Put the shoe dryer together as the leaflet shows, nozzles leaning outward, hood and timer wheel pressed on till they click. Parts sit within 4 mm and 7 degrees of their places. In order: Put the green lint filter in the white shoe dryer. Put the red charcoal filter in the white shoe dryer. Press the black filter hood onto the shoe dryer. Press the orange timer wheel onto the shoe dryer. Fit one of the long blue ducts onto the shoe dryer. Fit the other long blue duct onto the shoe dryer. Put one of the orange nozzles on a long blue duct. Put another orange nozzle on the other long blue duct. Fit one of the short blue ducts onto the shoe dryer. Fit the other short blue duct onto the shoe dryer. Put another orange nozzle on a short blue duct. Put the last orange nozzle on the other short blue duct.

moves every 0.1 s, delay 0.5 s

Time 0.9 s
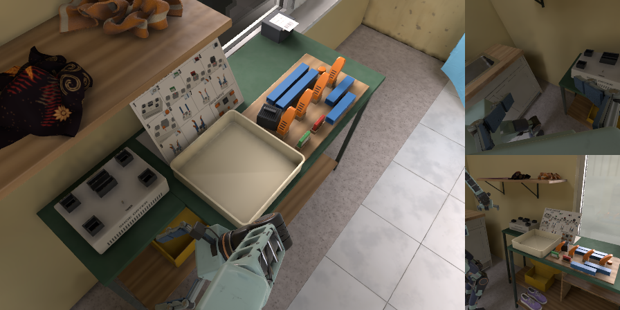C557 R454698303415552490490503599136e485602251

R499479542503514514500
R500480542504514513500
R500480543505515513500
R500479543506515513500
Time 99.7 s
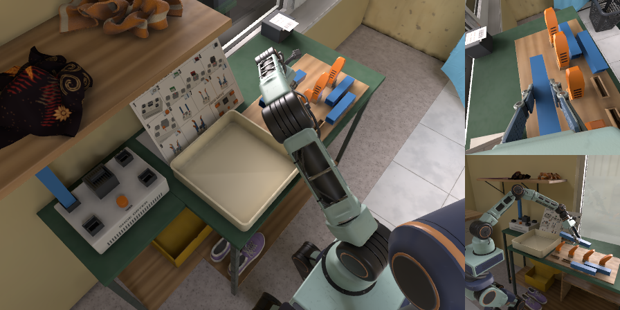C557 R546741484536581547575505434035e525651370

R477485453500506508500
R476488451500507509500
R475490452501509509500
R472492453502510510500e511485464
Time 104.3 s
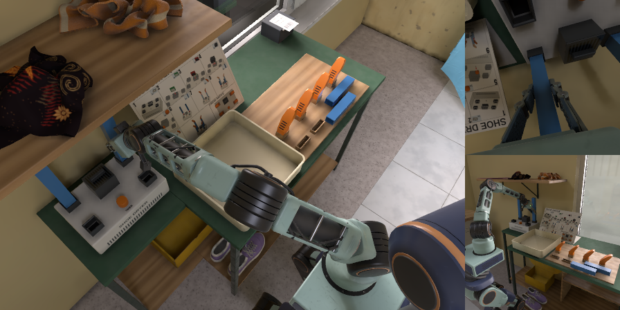C557 R405722405446571546436501423035e504644318

hold
hold
hold
R500501499
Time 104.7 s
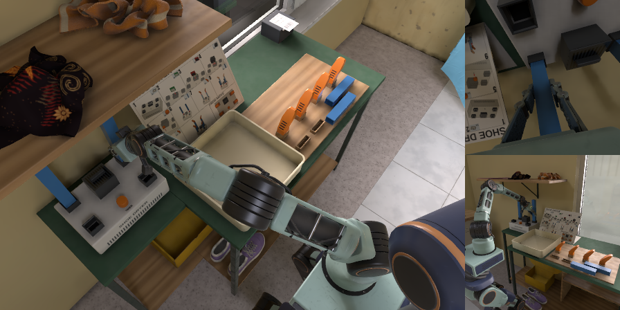C557 R404728405446571546436501423035e503645319

R500499500500500499515
hold
R500499500
hold
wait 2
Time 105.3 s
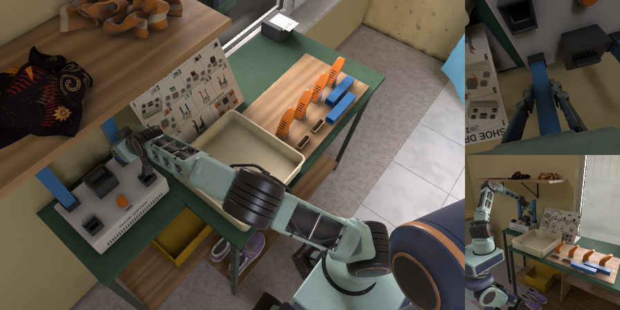C557 R405728405446571546436501423035e503645319

R508496494
R516492487
R524488483
R530489486501500501500
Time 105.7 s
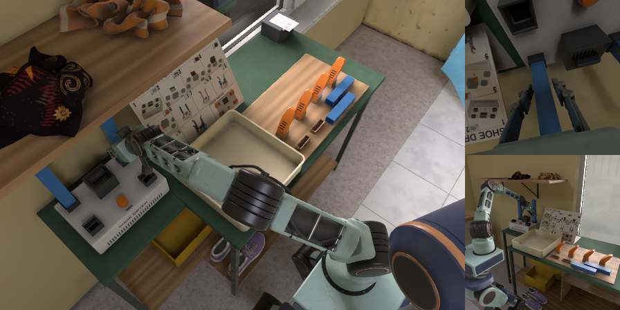C557 R405728405446571546436501423050e503645319

R537493499503500504500
R541497511504500506500
R537500517504500505500
R527501515503500504500
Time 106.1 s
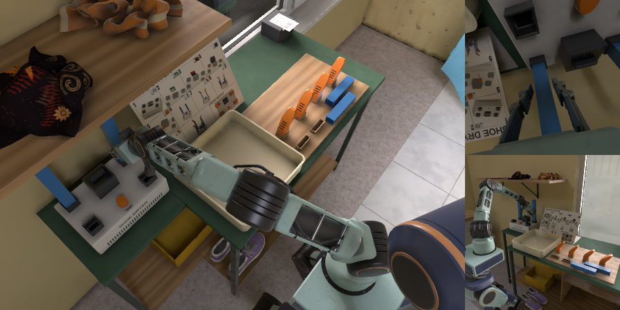C557 R408726403446571546436501423050e506642317

R522502513503500504500
R524502515503500505500
R532501519504500506500
R541503524505500508500e530495528
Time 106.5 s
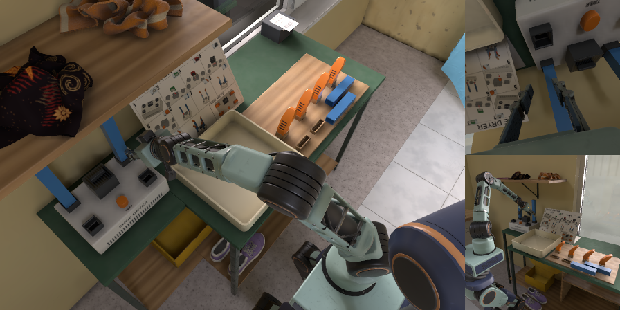C557 R423723402443566549436501423050e521629320

R547503525504500509500e529497525
R547504523503500509500e527499523
R547503523503501509500
R548504522502501508497
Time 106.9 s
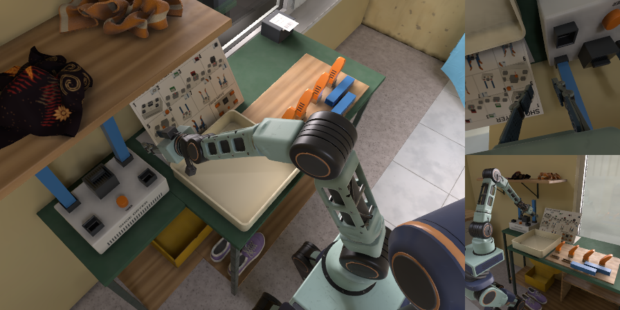C557 R435723408438559552436500424050e534624335

R549504521501501508500
R551504520500501508500
R551503517499501508500
R551503516499501508500
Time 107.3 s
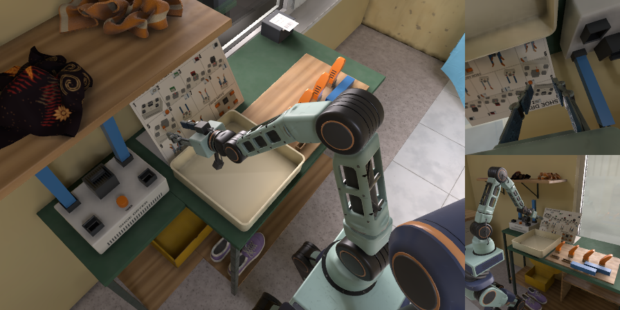C557 R454724419432547556435497424050e547623346

R551502516498501508500
R550502514497501508500
R553500513496501508500
R552497512496500508500
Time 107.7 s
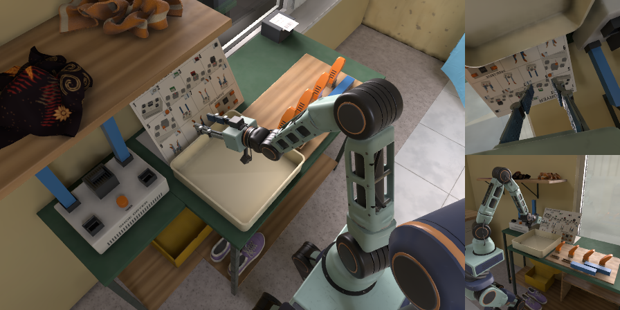C557 R476726428428537558435490425047e556623354

R553496512495500508500
R551497511494500507500
R552500510494501507500
R551506509494500507500
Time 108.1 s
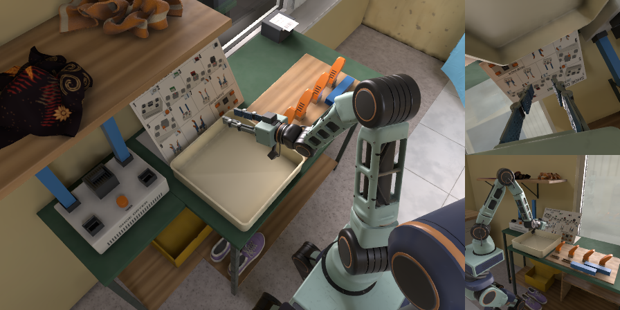C557 R499727434424530558435480426047e567625360

R550513508494500507500
R550518508493500507500
R545522507494500506500
R541526507494501505500
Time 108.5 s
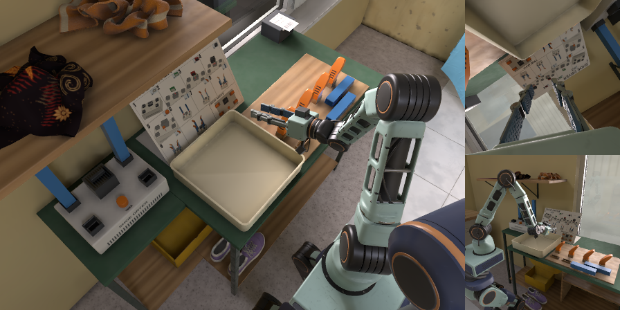C557 R522725439421525556438467429047e579627363

R532530506495501504500
R522532504497500503500
R512528502
R505521501
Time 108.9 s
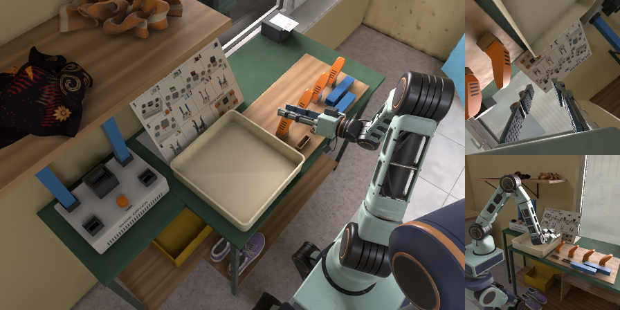C557 R544730442419522554442454432047e590634370

R500510500
hold
hold
R500500500
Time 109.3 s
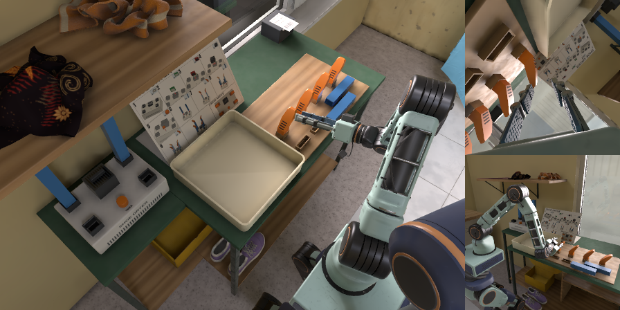C557 R558743444417520552446446436047e600646379

hold
hold
hold
R493504503
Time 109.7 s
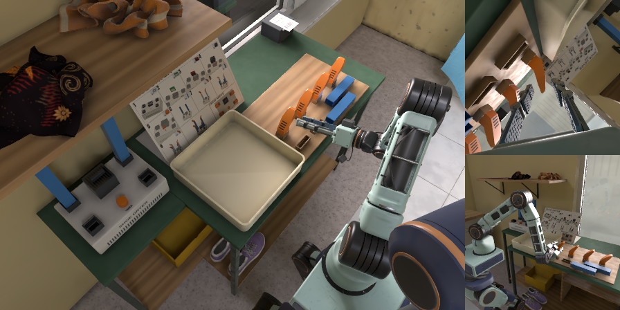C557 R560749444417520553446446436047e602651382

R487507507
R483509509499500501500
R483509509
R483508508
R484506507
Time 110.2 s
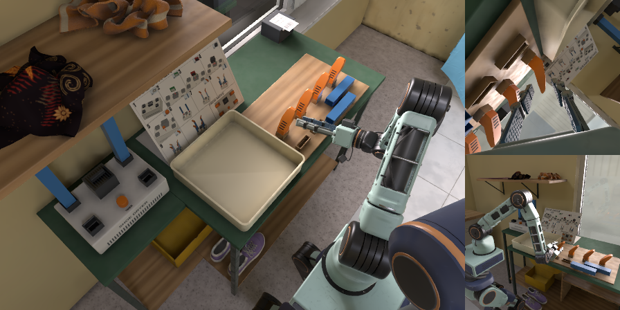C557 R560749444418521553446446436047e602651382

R486505507
R489505505
R494503503
R498501501
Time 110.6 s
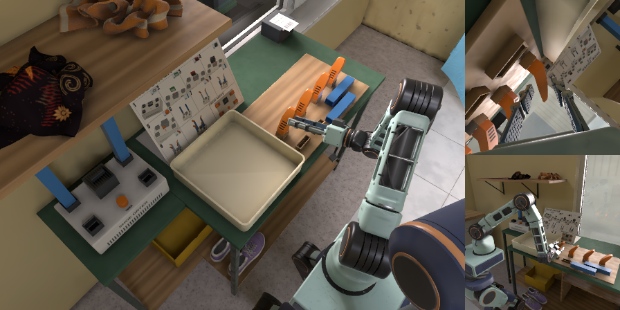C557 R552753448417520552446445436047e600654385

hold
R500500500500500500469
hold
hold
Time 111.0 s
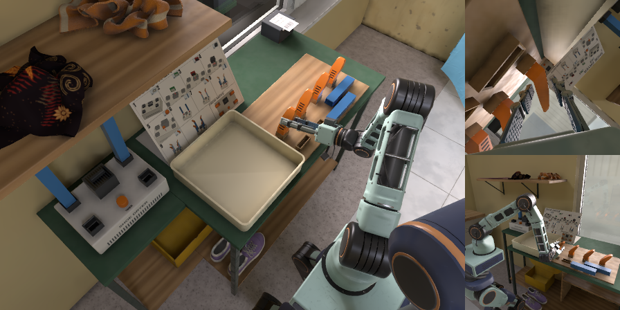C557 R547755451417520552446445436047e597656387

hold
hold
hold
hold
hold
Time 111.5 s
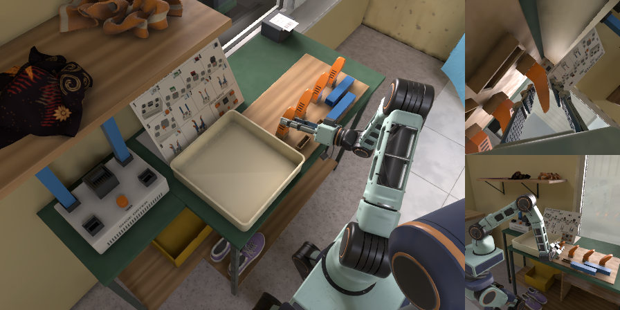C557 R546755451417520553446445436035e597657388

hold
R500490500
R500478499
R497467498501500500500
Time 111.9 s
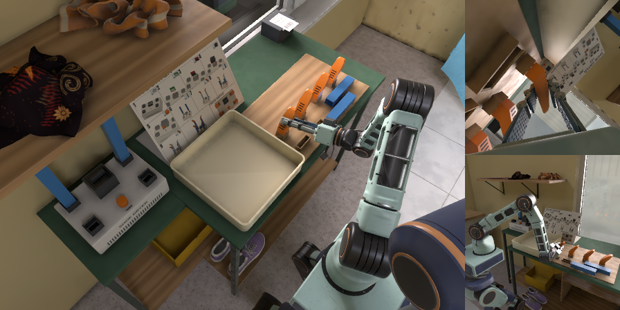C557 R546755451417520552446445436027e597657388

R491463498501500502500
R479464495503499505500
R467465492505499507500
R459466491506500509500
R458468490506500509500
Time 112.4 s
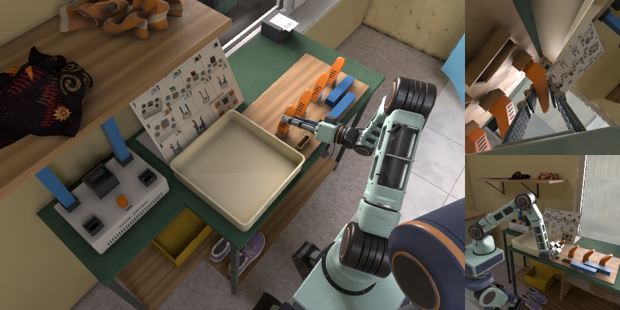C557 R547750451417520553446445437027e596653385

R457471489505500509500e491495497
R456473489505500509500
R455476488506499509500
R453479486506499509500
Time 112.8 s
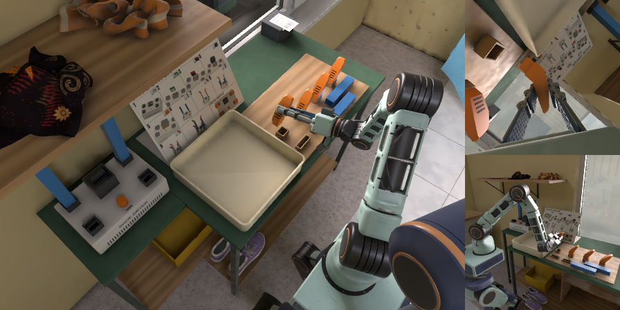C557 R538735449416513553449444434027e592643379

R452480485505500508500
R454480485504500506500
R454478483503500505500
R455477482503500505500
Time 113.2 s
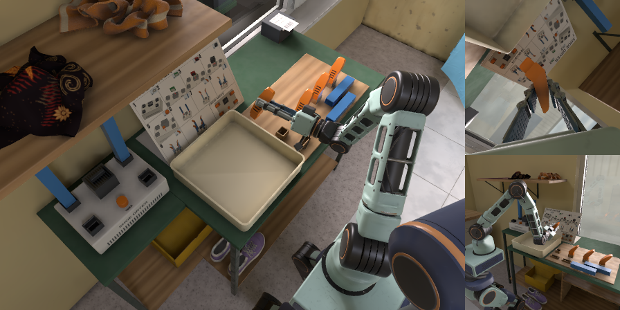C557 R519721444416498554456444430027e587640377

R457477481
R456476480502499502500
R457475479
R459476479500500499500
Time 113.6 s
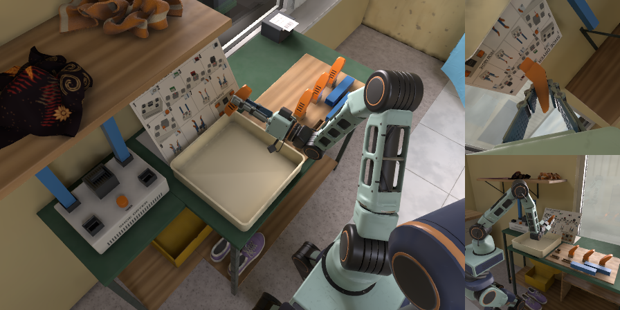C557 R498712438417484553463445425027e579641379

R460475477498500497500
R461475475498500496500
R461475474497500495500
R463475474496500494500
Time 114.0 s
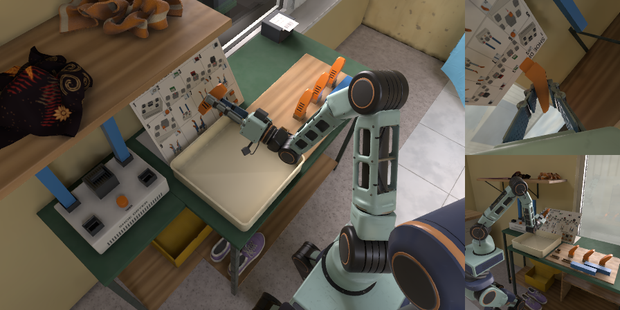C557 R478702430418478552466445423027e569638376

R464474472496500493500
R465475472495500491500
R465475472494501490500
R465475471494501490500
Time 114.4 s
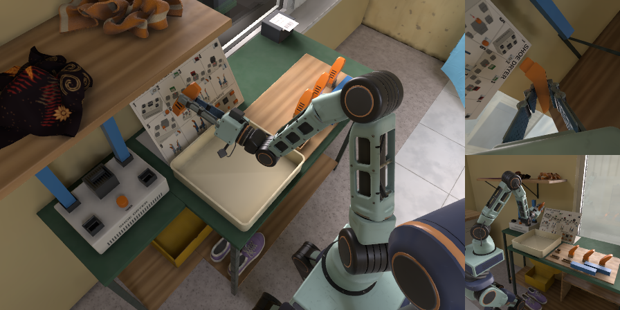C557 R460691421417481552465445424027e562629365

R464476475494500490500
R463479483494500491500
R464485496496499494500
R467491507498499496500
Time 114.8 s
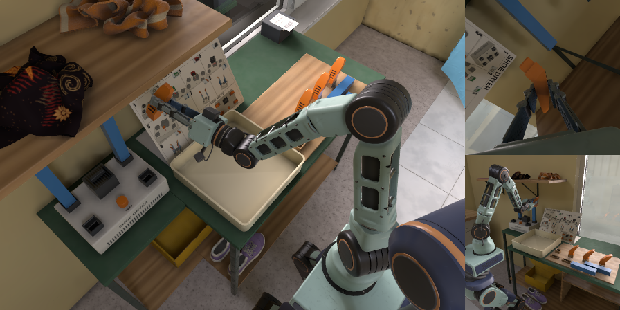C557 R444680409416493553459444428027e559620347

R472496516
R477498517
R482499517
R486500514
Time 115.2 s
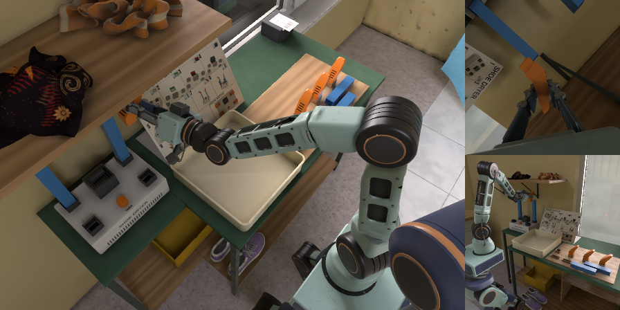C557 R428669399417511554450444434027e557616335

R493501508
R498501502
hold
hold
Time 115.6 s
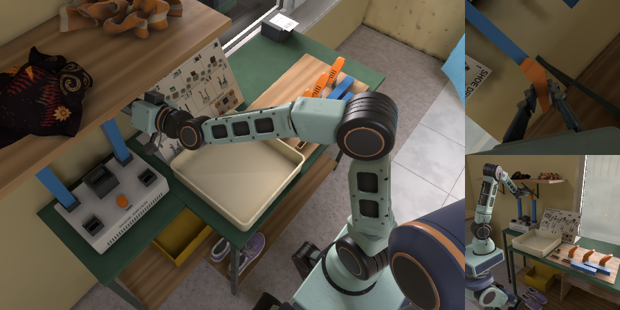C557 R415667403416515553449445434027e550620341

hold
hold
hold
R496501504
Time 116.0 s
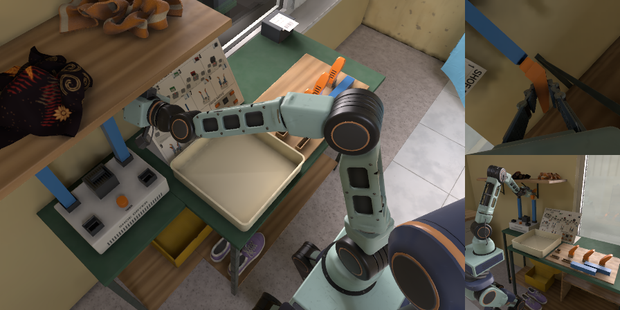C557 R411667407416515553449445434027e547622344

R493503507
R492505508500499501500
R493506506e496507514
R496506504
R498508501499500499500
R500510500
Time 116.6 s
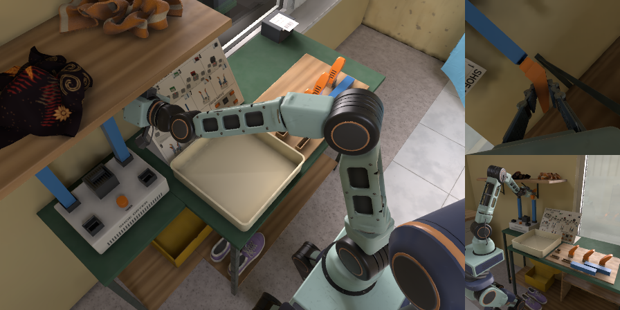C557 R411667407417514553449445434027e547622345

R500511500499500499500
R499513501498500499500
R499518501498500497500
R498520502498500496500
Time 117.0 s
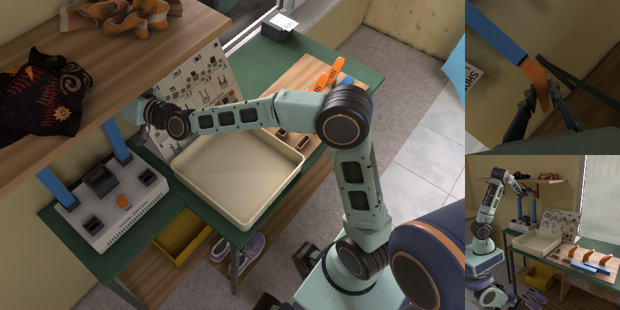C557 R408669410416514553449445434027e545625350

R498520501
R499516501
hold
hold
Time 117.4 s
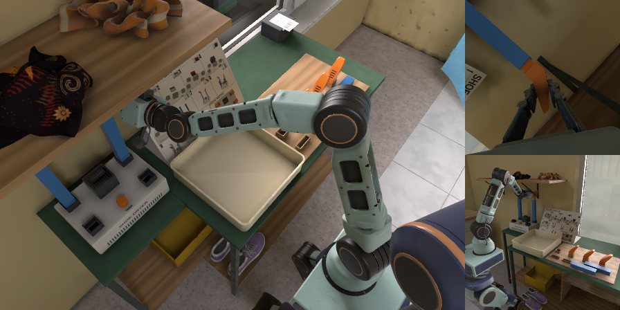C557 R408672410416515552449444435027e544626351

hold
R499506501
R499501501499499497522
R499500500
